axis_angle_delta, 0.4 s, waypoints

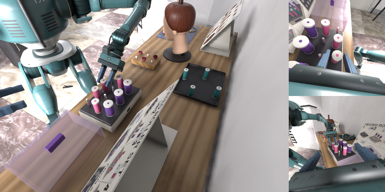R 424 -114 216, -6 99 -9, 98 8 21, 110. L 374 159 102, 28 -65 -71, -92 -39 0, 41. Base. Camera 897 31 550, -57 38 -73, 55 83 0

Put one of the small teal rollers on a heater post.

left position: 0.1 1.7 3.2; rotation: 0.02 -0.02 1.00 1.0; gripper: 3.4
base: 0.0 0.0 0.0
